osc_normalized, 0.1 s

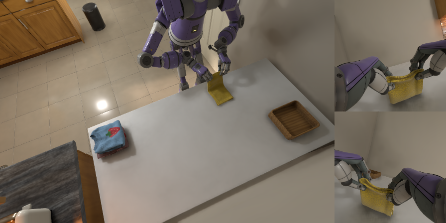R 382 -45 903, 47 45 -76, 84 3 54, 1, tips 15 41 123, 22 57 125, 4 57 124, -13 53 122. L 381 41 905, 51 -41 -76, -84 -4 -55, 2, tips 16 -39 123, 22 -56 125, 4 -56 124, -13 -52 122. Base. Camera 991 -527 1833, -46 10 -88, 38 92 -9

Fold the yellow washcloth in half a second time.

[0.032, 0.002, 0.011, -0.007, 0.080, 0.000, 1.00, 0.000, 0.000, 0.000, 0.000, 0.000, 0.000, 0.000, 0.000, 0.000, 0.000, 0.000, 0.000, 0.029, -0.001, 0.010, -0.010, 0.085, 0.000, 1.00, 0.000, 0.000, 0.000, 0.000, 0.000, 0.000, 0.000, 0.000, 0.000, 0.000, 0.000, 0.000, 0.000, 0.000, 0.000]
